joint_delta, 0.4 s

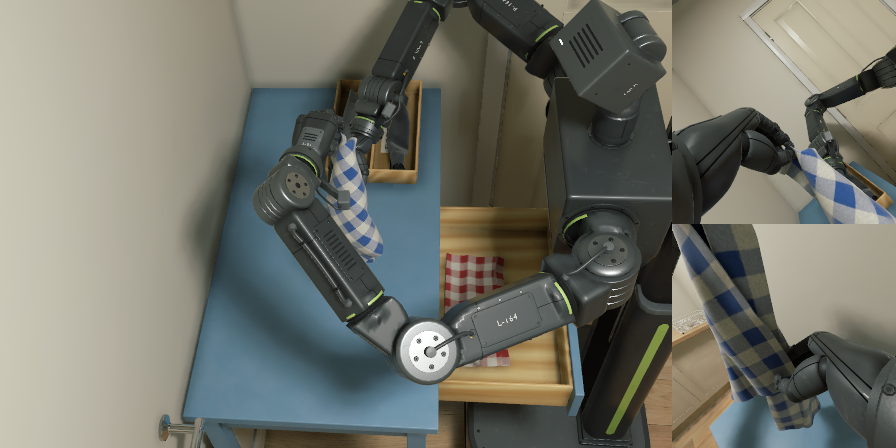R joints 112 47 -119 118 -69 8 -125, 471 2 1053, -28 79 -55, 94 34 0, 2, tips 14 36 101, 18 49 103, 4 53 104, -10 52 102, -24 53 92. L joints 87 33 -53 81 143 -72 -49, 488 30 1246, -14 -66 -74, 16 72 -67, 0, tips 13 -38 102, 18 -48 105, 3 -47 104, -11 -43 102, -23 -45 92. Torso joints 693. Base. Camera 335 890 2154, 12 -60 -79, -99 -9 -8

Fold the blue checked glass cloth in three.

R500500500500500500500507t499493503i500502501m500499501r500496500l500497500 Lt502489495i499509497m500501500r500500500l500500500 B500500500
